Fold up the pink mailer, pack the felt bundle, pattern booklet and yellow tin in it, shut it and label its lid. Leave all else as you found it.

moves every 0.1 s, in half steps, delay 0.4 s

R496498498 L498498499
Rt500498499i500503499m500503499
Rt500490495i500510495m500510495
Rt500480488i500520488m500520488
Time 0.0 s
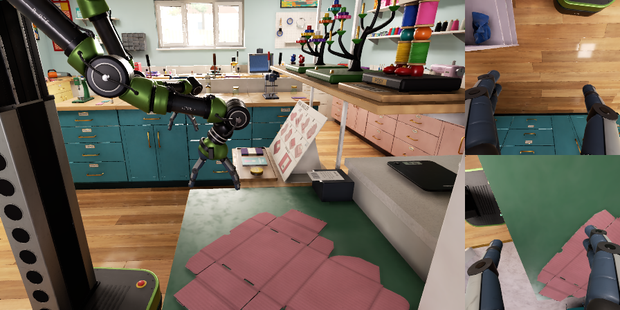C520 R484598452500600500600500494126t500425646i512574647m488574647e421513436 L429599623500600500400500506126t500575645i512426647m488426647e389530558

Rt500476483i500525484m500525484
Rt500480485i500521485m500521485
hold
Ri500505496m500505496
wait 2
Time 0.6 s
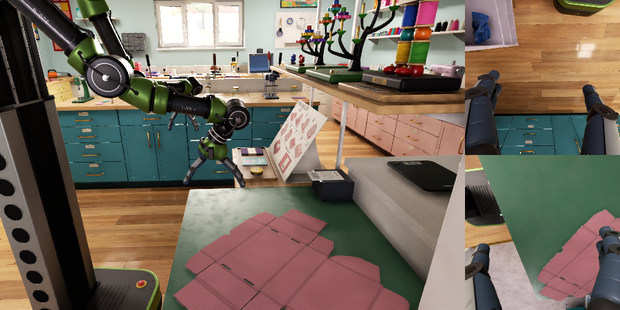C520 R484598452500600500600500494126t500405633i512594635m488594635e421513436 L429599623500600500400500506126t500575645i512426647m488426647e390530558

B499496501
B497486504
B494472509
B491458513
B489447516
B488439517
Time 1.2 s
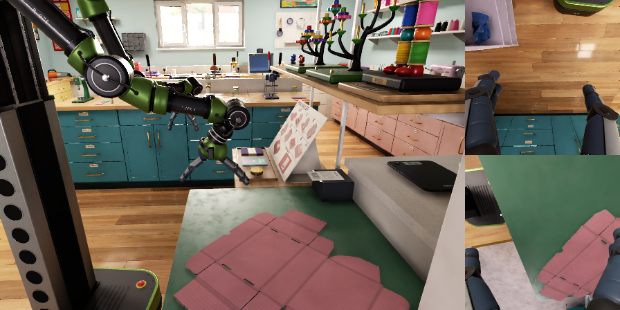C520 R484598452500600500600500494126t500397627i512602629m488602629e421513436 L429599623500600500400500506126t500575645i512426647m488426647e389530558

B488436519
L500500500 B488438519
B489443517
B490452514
B492463511
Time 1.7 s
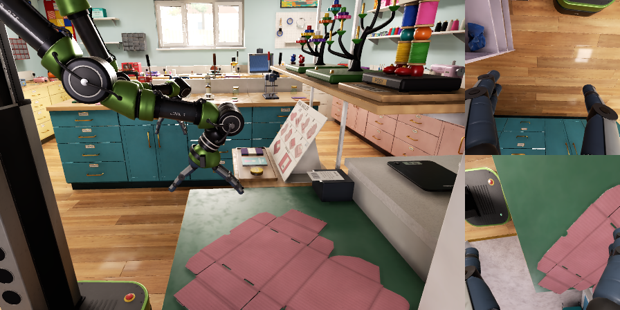C520 R479598433500600500600500499126t500397627i512602629m488602629e417514417 L415598602500600500400500501126t500575645i512426647m488426647e380530538

B495477508
B498490503
hold
hold
hold
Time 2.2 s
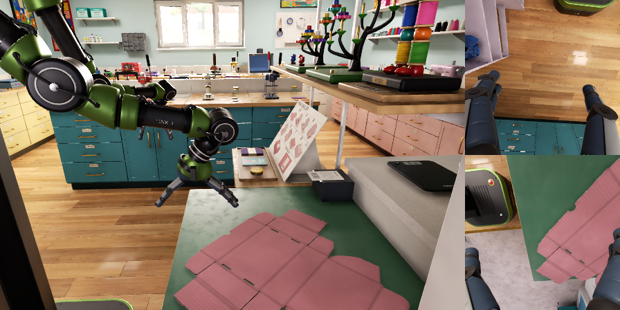C520 R475598415500600500600500504126t500397627i512602629m488602629e414513395 L402598580500600500400500496126t500575645i512426647m488426647e370530514

hold
hold
hold
hold
hold
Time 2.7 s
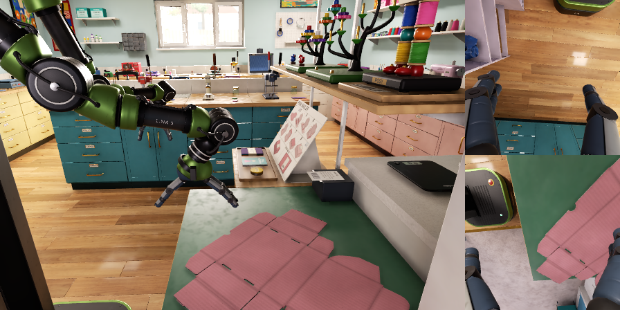C520 R475598416500600499600500504126t500397627i512602629m488602629e414513393 L402599581500600500400500496126t500575645i512426647m488426647e369530511

hold
hold
hold
hold
R502496492501504498500t500501501i500499501m500499501 L505496498503500499500t500499500i500501500m500501500
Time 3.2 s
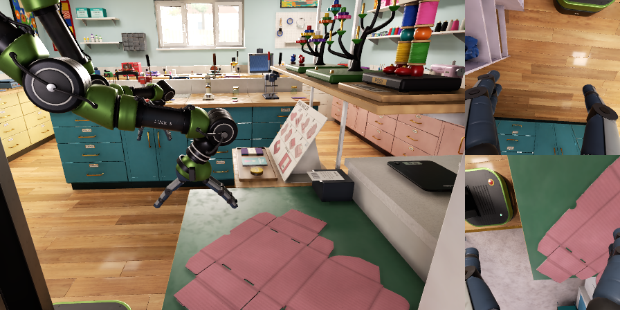C520 R475598415500600500600500504126t500397627i512602629m488602629e414513393 L402599580500600500400500496126t500575645i512426647m488426647e369530511

R527488469501522489500t500510507i500489506m500489506 L546496507513496491500t500491500i500509500m500509500
R554480442504542479500t500513509i500487508m500487508 L595494517526492480500t500495502i500503501m500503501
R575470415505558473500t500512509 L634490519533488470500t500487504i500509503m500509503
R578464399506566471500t500511507i500489507m500489507 L655486514535484466500t500497499i500504499m500504499
R576458390506570471500t500513509i500487509m500487509 L658480502532482463500t500499498i500503499m500503499
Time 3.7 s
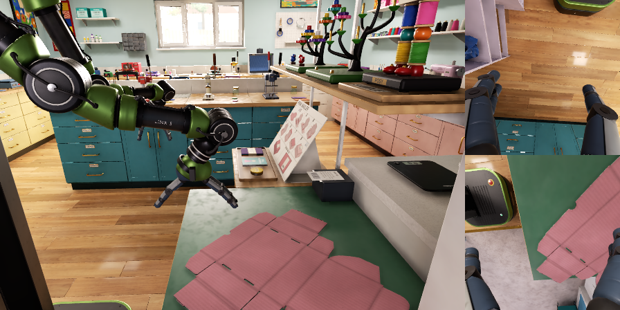C520 R475598415500600500600500503126t500398627i512602629m488602629e414513393 L402599580500600500400500496126t500575646i512427647m488427647e369530511

R568456384506572471500t500513508i500487508m500487508 L659476496531480462500i500500498m500500498
R561450381507572472500t500512507i500488507m500488507 L658472486527478460500t500500499i500499499m500499499
R553448379507572472500t500513504i500487504m500487504 L657468479524476458500t500488503i500509502m500509502
R546442375508572475500t500512501i500489502m500489502 L655464469520476456500t500497500i500502500m500502500
R536440372510572476500t500509500i500493501m500493501 L653462459516474454500t500494501i500505501m500505501
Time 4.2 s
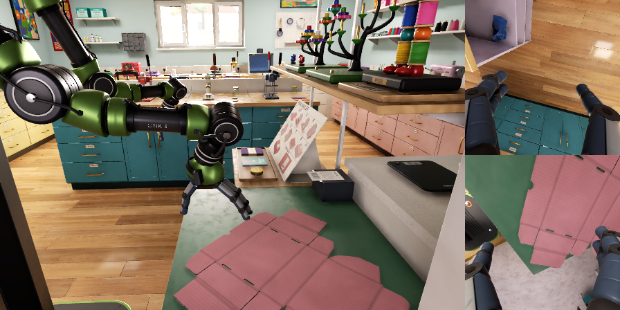C520 R490592399517599499592484465126t500416640i512583641m488583641e412516384 L429597584518596522403521489113t500566646i512436647m488436647e375529512

R528436370512572477500i500495500m500495500 L650460448512472454500t500505498i500497499m500497499
R520434369514572476500t500501500i500499500m500499500 L646458437507472454500t500503499i500498499m500498499
R511430369516572477500t500506501i500494501m500494501 L640456428503470454500
R504426369518572478500t500502500i500497500m500497500 L635456420499468454500
R494424371520570479500t500505501i500496501m500496501 L630454411494468454500
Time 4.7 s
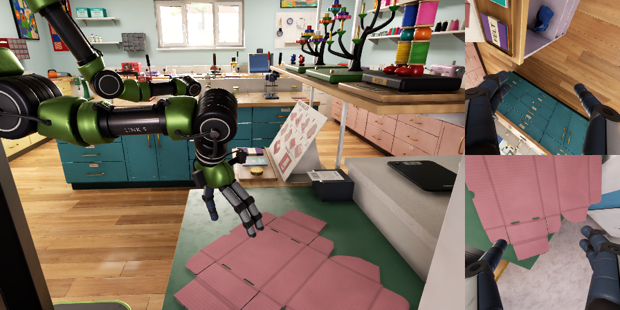C520 R500582375532595492560473425117t500434645i512568647m488568647e407520373 L460591579538583541415549479104t500560647i512439648m488439648e383526510

R488426377520566479500t500499500i500499500m500499500 L623456403489466456500
R485446410514548485500 L617456393485466459500
R491466448507528490500 L610458385481466459500
L603460377477466461500
L597462372472466463500
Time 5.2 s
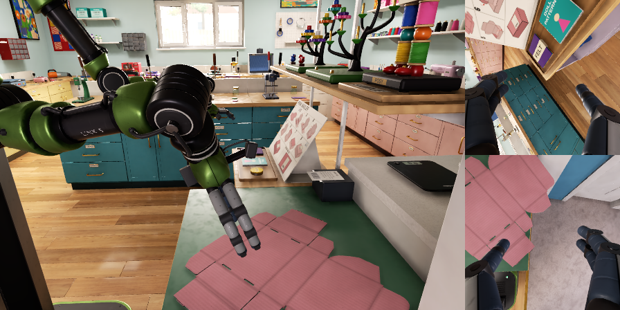C520 R502568349540591486514478403108t500438646i512562647m488562647e400524364 L488582565551569551440571464109t500564646i512437647m488437647e392524506

L587464365468466466500
L579466358464466468500
L568468353463466472500
L561470349461466476500
L551472346457468478500
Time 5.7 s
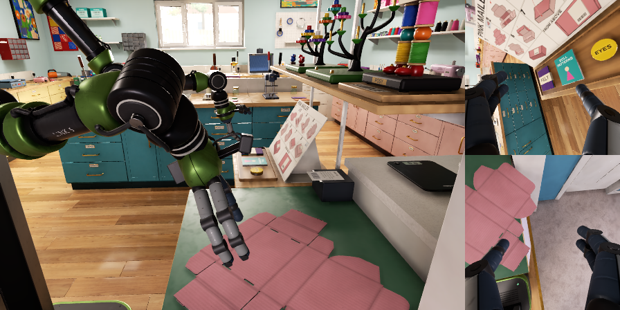C520 R501562340542589483496483402109t500436646i512562647m488562647e397525361 L510574542555563555471576442109t500564646i512437647m488437647e400521500

L544476343455470482500
L538476342454472485500
L531478341454472488500
L523478339453474492500
L517478338452474493500
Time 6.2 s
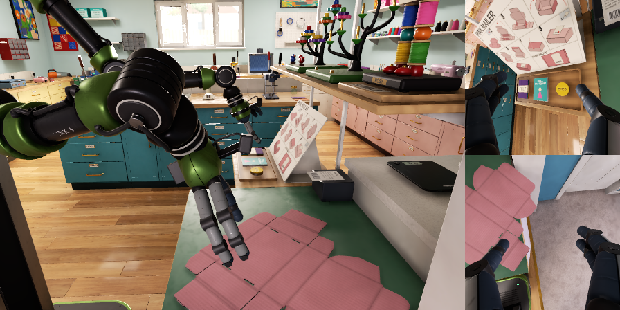C520 R501562340542589483497482402109t500436646i512562647m488562647e396525361 L523569513554566552500561421109t500564646i512437647m488437647e406517492

L508478338453476496500
L504478347453478499500
L499482387467484499500
L497490436479492501500
L497496476
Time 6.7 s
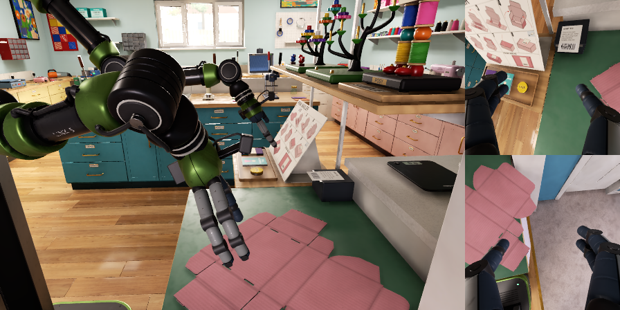C520 R501562340542589483497482402109t500436646i512562647m488562647e396525361 L529565481550577539520534408109t500564646i512437647m488437647e411514483

R496498503
hold
hold
hold
hold
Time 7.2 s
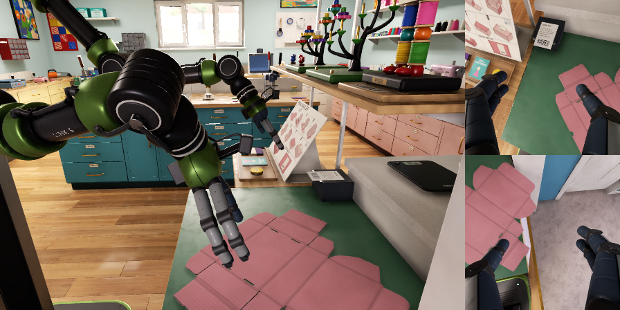C520 R501563340542589483497483402109t500436646i512562647m488562647e396525361 L530563463547583529528517405109t500564646i512437647m488437647e412512477

L496496503
R496496503 L495496504
hold
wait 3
R497500501 L497500501
R497508501e503510499 L497508501e503508499
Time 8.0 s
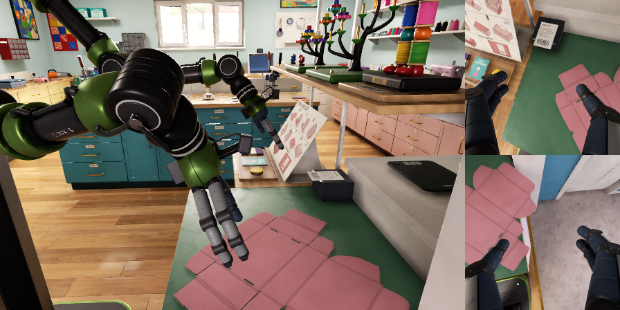C520 R501562340542589483497483402109t500436646i512562647m488562647e396525361 L530562464547583528528517405109t500564646i512437647m488437647e412513477

R497522501e503522499 L497522501e503522499
R497538501e503540499 L497538501e503538499
R497552501e503550499 L497554501e503548499
R499566502e503556499 L497566501e503554499
R499568502e503558499 L497568501e503556499
R497564501e503558499 L496564503e503556499
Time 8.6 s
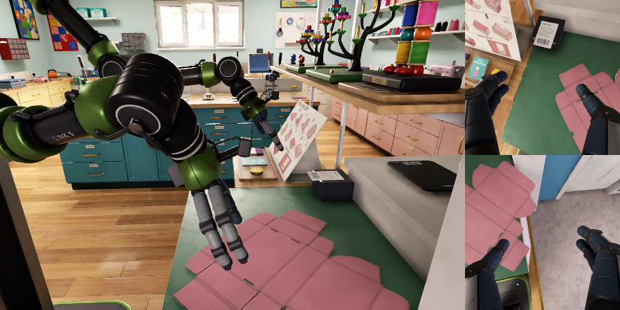C520 R501564340542589483497483402109t500436646i512562647m488562647e396526361 L530565464547583528528517405109t500564646i512437647m488437647e412514477

R497558501e503558499 L496560503e504556500
R497556501e503558499 L496558503e504556500
R496556503e503558499 L497556501e504556500
R498556504e503558499 L497556501e504556500
R499556502e504558500 L497556501e504556500
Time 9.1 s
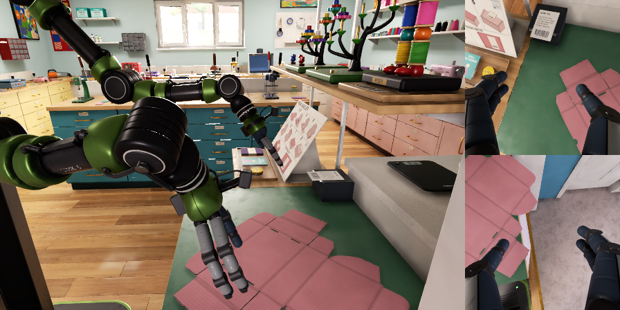C520 R501577340542589483497483402109t500436646i512562647m488562647e396537361 L530577464547583529528517405109t500564646i512437647m488437647e412525477

R499558502e504558500 L497558501e504556500
R497558501e503558499 L499558502e504556500
R497556501e503558499 L499558502e504556500
R497558501e503558499 L499558502e504556500
R497556501e503558499 L496558503e503558499
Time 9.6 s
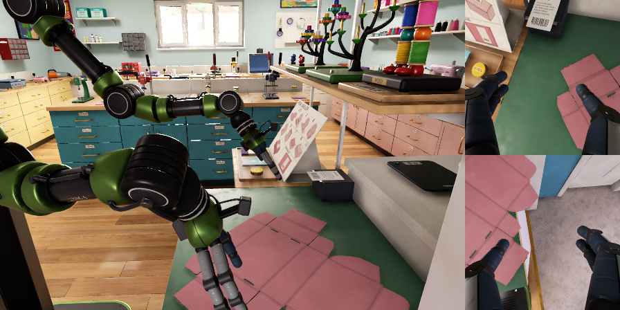C520 R501589340542589483497483402109t500436646i512562647m488562647e396549361 L529589464547583528528517405109t500564646i512437647m488437647e412536477

R499552502e505556498 L496552503e503558499
R499540502e505552498 L497540501e503554499
R499524502 L497524501e503536499
hold
hold
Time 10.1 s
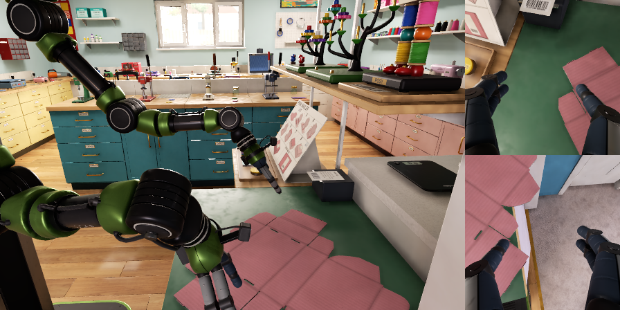C520 R501600340542589483497483402109t500436646i512562647m488562647e396561361 L530601464547583528528517405109t500564646i512437647m488437647e412548477

hold
R496506503 L496508503
R497542505 L498542504
R499578506 L499578506499498497500
R499594506 L499594506
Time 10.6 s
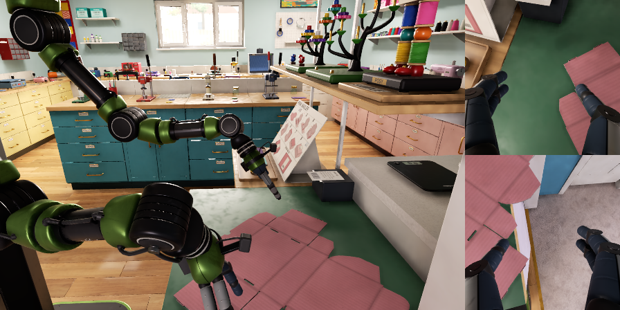C520 R501605340542589483497483402109t500436646i512562647m488562647e396568361 L529605464547583528528517405109t500564646i512437647m488437647e412555477

R499584506501500498500 L498584504
R496554512 L497554496
R494526517 L495528488500500500500
R489508521500500500500 L483510494
R483504520 L468506506501502503500
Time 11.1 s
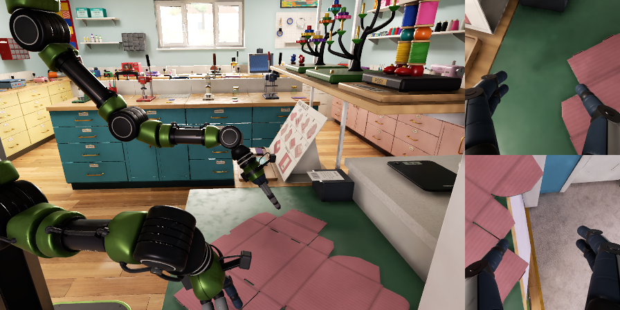C520 R501615341542589483497483402109t500436646i512562647m488562647e395568362 L530616464548583529529516406109t500564646i512437647m488437647e412555477

R480504521t500498499 L452506520500504504500t500502500
R480504521 L441506533t500501500
R483504525t500496499 L433506540500504504500
R485504529t500495499 L426506543502504505500
R488504532t500494499 L421504550501506507500
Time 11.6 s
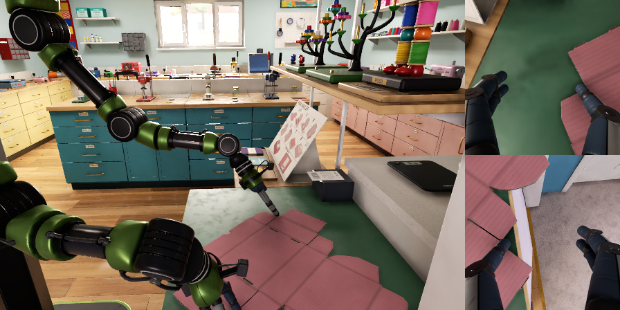C520 R500620343543589484496484401107t500438646i512562647m488562647e394569363 L528620464548583528529516405109t500564646i512437647m488437647e412555477

R491504536t500493499 L416504551503506508500
R496504538 L410504553503506508500
R499504542t500493498 L408506554501506507500
R501504546t500492498 L404506552501506507500
R504504549 L403506554501506507500
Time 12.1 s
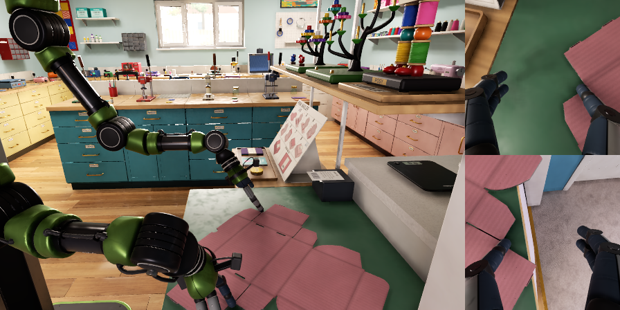C520 R497620348543589484496484401106t500439646i512562647m488562647e390571365 L515620471547584526526515405110t500565646i512437647m488437647e400564481

R506504550t500492498 L400506550503506508500t500501499
R507504553t500491498 L401506549503508508500
R510504555 L401506544503508508500
R509504556 L404504543503508508500t500503499
R511504557t500491497 L407504538503506508500
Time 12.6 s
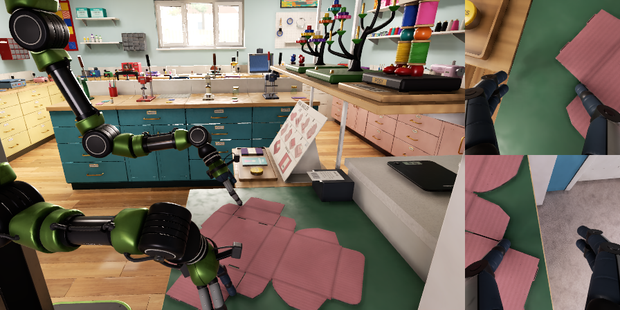C520 R498620355543589484496484401107t500438646i512562647m488562647e389571367 L498620481546586524523515404108t500563646i512437647m488437647e384572485

R510504559 L410504535503506508500t500505499
R511504557t500491497 L415506531
R511504557 L419506526502506505500
R509504554t500490497 L428506522502506505500t500506499
R508504551 L435506518504506506500
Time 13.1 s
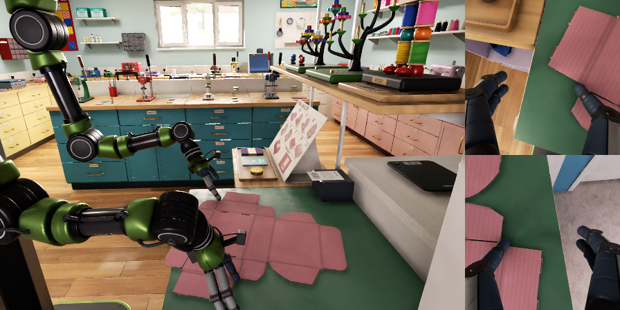C520 R500620365543589483496484401108t500437646i512562647m488562647e390571370 L480620490544587522518516403107t500562645i512437647m488437647e368576487

R506504546 L443506516504504506500t500507499
R504504540 L452506511t500507499
R501504530 L465506507502502505500t500508499
R499504520t500489497
hold
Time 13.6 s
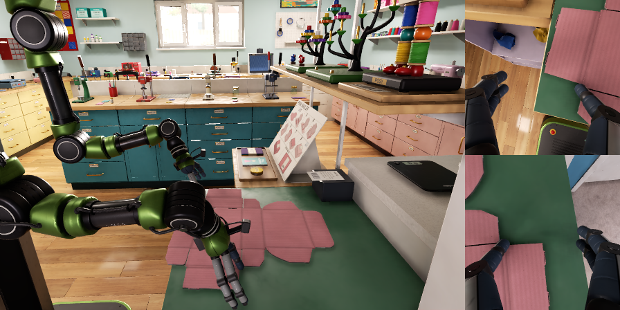C520 R503620375543589483496483401108t500437645i512562647m488562647e392571373 L467620495543588521515516402107t500562646i512437647m488437647e356578487

Lt500508498
Rt500488497
hold
Rt500487497 L494504499t500509497
L492488503
Rt500487496 L499470506
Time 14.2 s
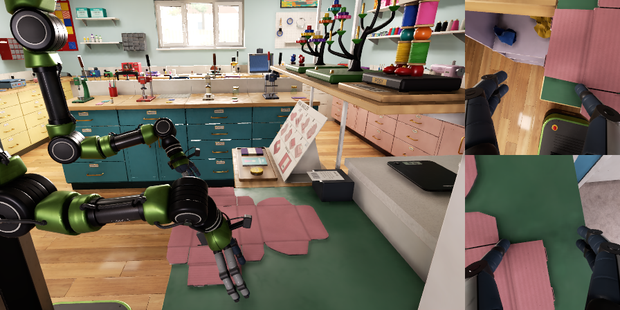C520 R504620378543589483496484401107t500438646i512562647m488562647e393570374 L462620496542589520514516402108t500563646i512437647m488437647e352578486

Rt500487496 L540466509t500509497
Rt500493498 L592472513t500499500
Rt500498499 L650486514t500494502
Rt500502500 L687492512
Rt500504501 L680494508
Rt500506502 L648498505
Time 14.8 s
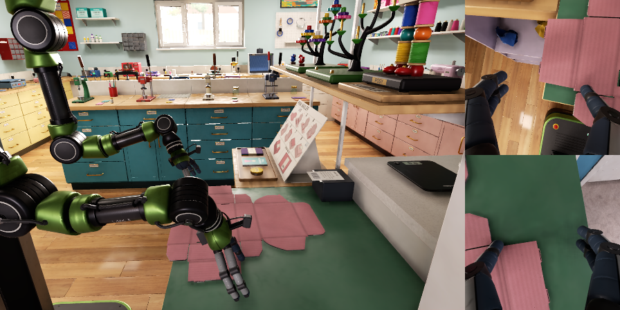C520 R503620379543589484496484401119t500427643i512562647m488562647e393571374 L464617497541589521513517402116t500571643i512437647m488437647e353578486

Rt500507502 L591516501t500499500
Rt500508503 L545534500
R501500498t500509503 L508536493
Rt500509503 L490522488
R489502499t500509502 L472512488
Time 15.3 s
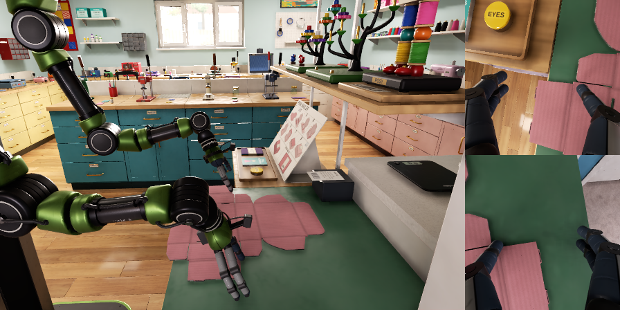C520 R504620380542589484497484401118t500428643i512562647m488562647e393571374 L496616499540589521513517402110t500565646i512437647m488437647e384572491

R474502498 L456512489
R457502496t500506501 L443510493
R445502497 L433510495
R441502497 L429510498t500501500
R440504499t500501501 L428510500
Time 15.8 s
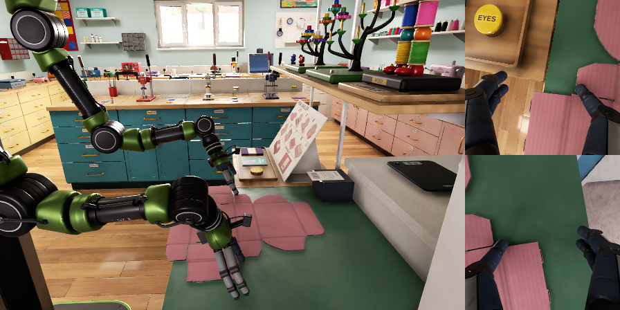C520 R503620380543589484496484401110t500436645i512562647m488562647e393570374 L498619498542589520514516402109t500563646i512437647m488437647e387570491

R445504499 L432510501
R449504499t500499500 L436510501
R455504500t500498500 L444510501t500498501
R462504499t500497499 L453510501
R473504500 L466508501
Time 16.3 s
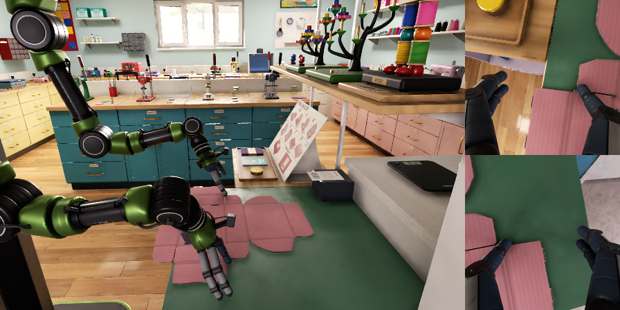C520 R494620379543589484496484401105t500440646i512562647m488562647e384574374 L487619497542589520514515402111t500566645i512437647m488437647e377574490

Rt500497499 Lt500497501
hold
Rt500497500
Lt500497501
hold
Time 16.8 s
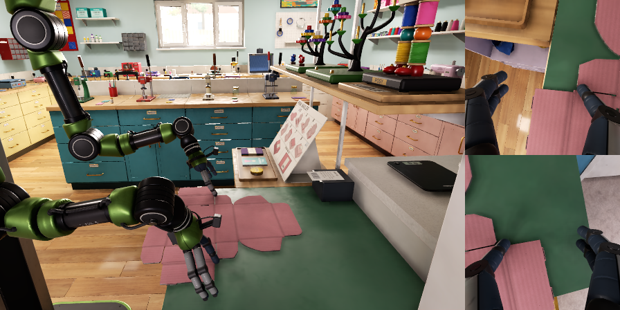C520 R487620379543589484496484401108t500438646i512562647m488562647e376576375 L478619497542589519514515402111t500565645i512437647m488437647e368576489

R496500503t500502499i500497499m500497499 L496504500t500494501i500504500m500504500
R501478512t500510499i500490499m500490499 L500482491t500487500i500512500m500512500
R501454525500498500500i500489500m500489500 L508458484500500500500i500512500m500512500
R478444556509492496500t500512500i500488500m500488500 L531444487478494495500t500488500i500512500m500512500
R446454585518486491500t500513500i500487500m500487500 L553446493452488489500t500488500i500512500m500512500
R414472607526480489500t500513500i500488500m500488500 L566460502429484486500t500488500i500512500m500512500
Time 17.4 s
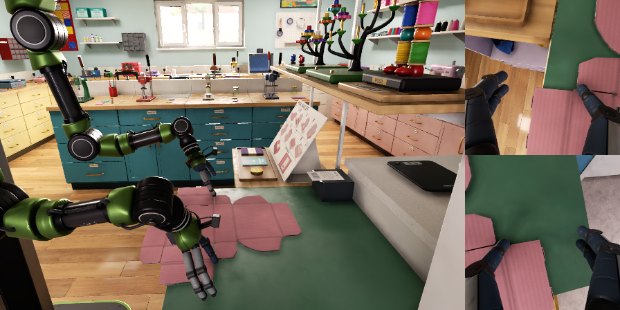C520 R486620379543589484496484401106t500438646i512561647m488561647e376576375 L478620497541589519514515402108t500564645i512439647m488439647e368576489

R404482615531478487500t500512500i500488500m500488500 L569470506419482483500t500494500i500505500m500505500
R399486615533478488500t500512500i500488500m500488500 L565478504415480482500t500493500i500506500m500506500
R400490613534478486500t500512500i500488500m500488500 L563482500415478482500t500497500i500503500m500503500
R400492608534478486500t500512500i500488500m500488500 L558488496413478481500t500493500i500505500m500505500
R400496608534476486500t500512500i500488500m500488500 L553492493413478481500t500484497i500512498m500512498
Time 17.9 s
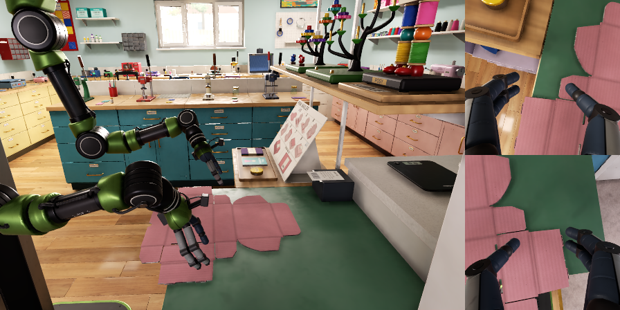C520 R479612393547588495503493400069t500456645i512543647m488543647e370577376 L486612494545589500519491402069t500544646i512457647m488457647e373575491

R397500609530476486500t500512500i500488500m500488500 L548498493413478481500t500496500i500503500m500503500
R394508612526474484500t500512500i500488500m500488500 L544504493415478482500t500503500i500499500m500499500
R389524616521474481500t500503499i500498499m500498499 L539510490423480483500
R391538613517474480500t500511496i500491497m500491497 L534516486436484485500
R414546586512478481500t500502500i500498500m500498500 L529528474458488490500
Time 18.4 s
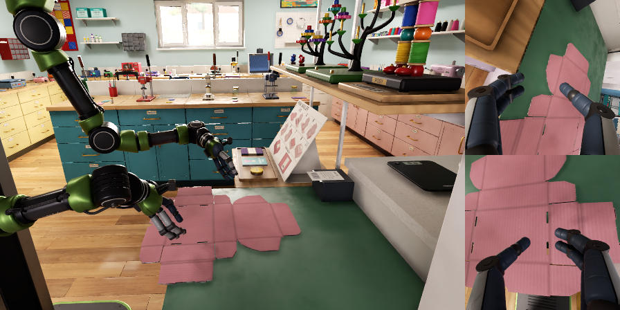C520 R460610416554582522518514403035t500473645i512526647m488526647e350578375 L498609493557571459527437428049t500533645i512466646m488466646e381573497

R443548554508484484500t500510497i500492498m500492498 L526536466
R472550524505490491500t500515494i500488496m500488496 L517530471
R488546510503494495500t500498501i500501501m500501501 L509518478
R495534502t500503499i500496499m500496499 L509506478
R497518501t500491505i500505503m500505503 L513504466
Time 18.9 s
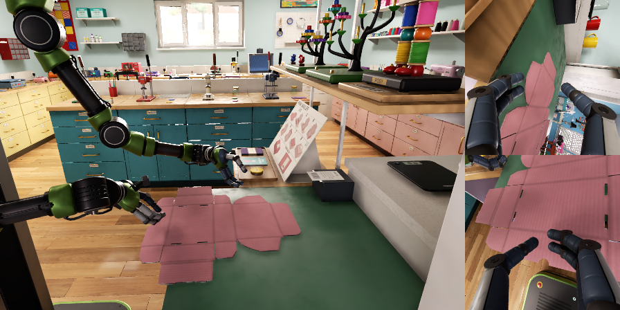C520 R440616437558571540536522409014t500485644i512516646m488516646e335575368 L506611490569542440525409466059t500539645i512463646m488463646e389569501

Rt500501501i500499501m500501501 L519502454m500497500
Rt500506498i500496499m500497499 L524502447
Rt500497501i500502501m500504502 L525500446m500495500
R501496498t500495502 L524500447i500499500
R498472499m500506503 L515502461m500495501
